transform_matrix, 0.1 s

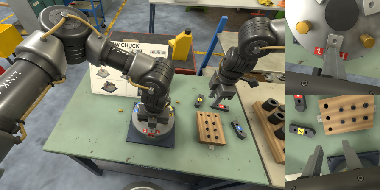R 477 -303 173, 1 0 -100, -100 9 -1, 38. L 386 -41 113, 1 0 -100, -15 -99 0, 0. Base. Camera 121 1 653, 62 0 -78, -1 -100 0
right matrix: -0.089 -0.996 0.006 0.477 -0.996 0.089 0.000 -0.303 0.000 -0.006 -1.000 0.173; gripper: 0.038
left matrix: 0.989 -0.149 0.010 0.386 -0.149 -0.989 -0.003 -0.041 0.010 0.002 -1.000 0.113; gripper: 0.000
base: 0.000 0.000 0.000

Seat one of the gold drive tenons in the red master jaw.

right matrix: -0.089 -0.996 0.003 0.480 -0.996 0.089 0.001 -0.305 -0.001 -0.003 -1.000 0.171
left matrix: 0.989 -0.149 0.002 0.387 -0.149 -0.989 -0.001 -0.042 0.002 0.001 -1.000 0.096
